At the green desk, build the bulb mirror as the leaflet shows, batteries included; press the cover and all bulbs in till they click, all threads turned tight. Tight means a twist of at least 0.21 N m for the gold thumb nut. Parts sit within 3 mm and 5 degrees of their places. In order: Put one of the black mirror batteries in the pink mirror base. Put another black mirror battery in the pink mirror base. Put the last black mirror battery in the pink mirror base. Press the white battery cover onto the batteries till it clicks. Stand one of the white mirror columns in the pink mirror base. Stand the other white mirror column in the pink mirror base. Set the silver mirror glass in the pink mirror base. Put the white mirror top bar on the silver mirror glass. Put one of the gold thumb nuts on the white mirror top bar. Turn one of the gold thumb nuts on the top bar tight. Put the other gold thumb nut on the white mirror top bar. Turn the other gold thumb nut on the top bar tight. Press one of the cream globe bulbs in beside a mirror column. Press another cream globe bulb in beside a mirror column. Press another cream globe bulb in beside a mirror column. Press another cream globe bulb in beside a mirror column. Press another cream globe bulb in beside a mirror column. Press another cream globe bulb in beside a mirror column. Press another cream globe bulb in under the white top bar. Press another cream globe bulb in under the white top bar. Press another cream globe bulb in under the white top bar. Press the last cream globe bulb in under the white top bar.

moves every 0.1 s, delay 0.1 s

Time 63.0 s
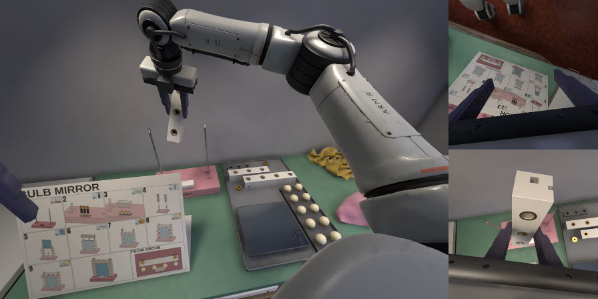C533 R452543379485582555599517501044e533505327 L419550272500600500421500438128e396496202 E463533

R449477507513488492500
R451482508513489492500
R461489507512492494500
R472493505510495496500
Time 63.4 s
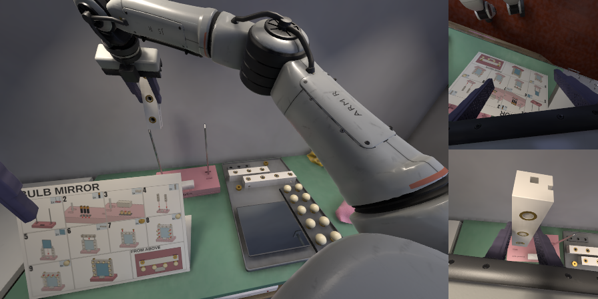C533 R432535381486574566598503518044e512505316 L419550272500600500421500438128e396496202 E463533

R486496504
hold
hold
hold
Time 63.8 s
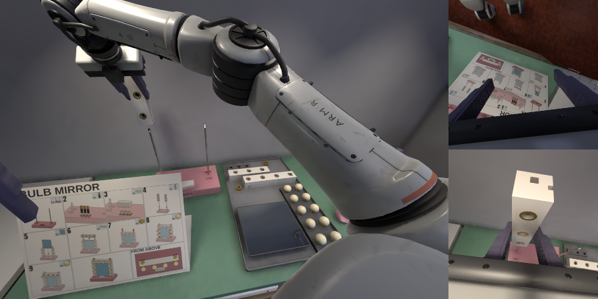C533 R429534382485571569598500520044e507506313 L419550272500600500421500438128e396496202 E463533

R500506499501500499500
R499513498
R499514499
R500510499
